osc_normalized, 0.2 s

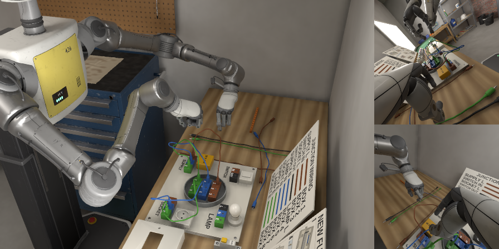R 509 161 210, -13 33 -93, 93 38 0, 14, tips 15 29 134, 16 72 136, 7 47 80, -11 43 71. L 577 345 88, 1 -14 -99, -6 99 -14, 23, tips 15 -23 123, 17 -78 124, 7 -47 80, -11 -43 71. Base. Camera 912 -895 966, -30 77 -56, 94 35 -3

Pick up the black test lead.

[0.000, 0.000, 0.000, 0.000, 0.000, 0.000, 0.72, 0.000, 0.000, 0.000, 0.000, 0.000, 0.000, 0.000, 0.000, 0.000, 0.000, 0.000, 0.000, 0.105, 0.147, -0.168, 0.129, 0.009, -0.091, 0.70, 0.000, 0.000, 0.000, 0.003, 0.047, 0.002, 0.000, 0.000, 0.000, 0.000, 0.000, 0.000, 0.000, 0.000, 0.000]
